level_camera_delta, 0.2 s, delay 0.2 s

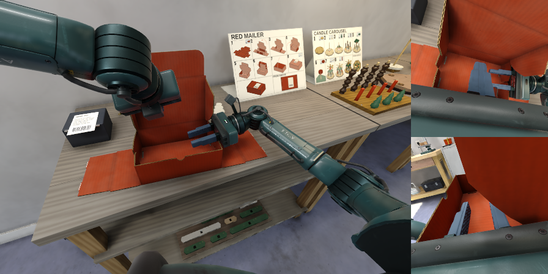R -36 341 402, -94 17 -29, -30 -2 95, 34. L -112 212 364, -7 71 70, 96 -15 25, 0. Base. Camera 409, 0 64 77, 100 0 0

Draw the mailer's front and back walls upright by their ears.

R500513500497500502501 L530487574511498505500 B500500500
